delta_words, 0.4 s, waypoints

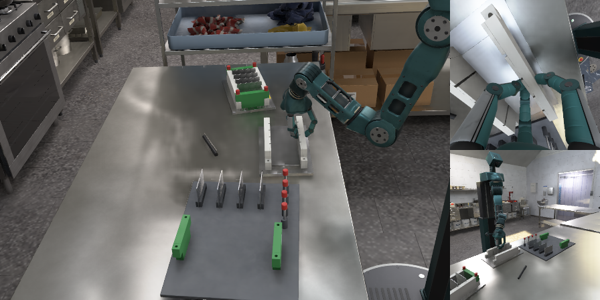R 183 885 1408, 5 100 -1, 46 -4 -89, 11, tips 0 -6 151, 24 14 152, -6 3 152. Base. Camera 953, -4 55 83, 100 6 0

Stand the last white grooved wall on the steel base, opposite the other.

R down 3 tipaway 0 close 11t500505495i485492493m509495492 B500500500
